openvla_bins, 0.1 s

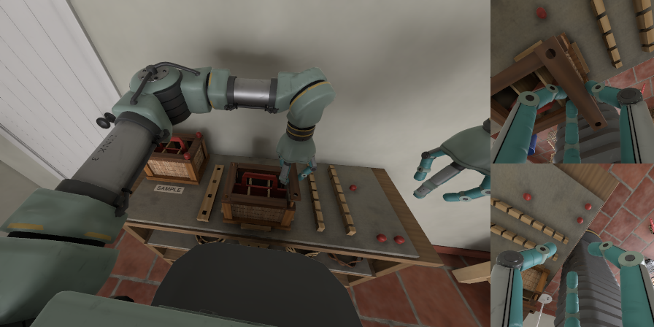R 418 55 368, 0 69 72, -11 71 -69, 51, tips 0 -34 147, 29 17 147, -29 17 147. L 130 37 480, 4 70 71, 99 5 -11, 23, tips 0 29 147, 12 -8 145, -13 -8 145. Base. Camera 567, 0 -70 -72

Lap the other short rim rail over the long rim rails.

128 128 128 128 128 128 93 128 128 128 128 128 128 128 128 128 128 130 130 127 128 129 14 128 128 128 128 128 128 128 128 128 128 128 128
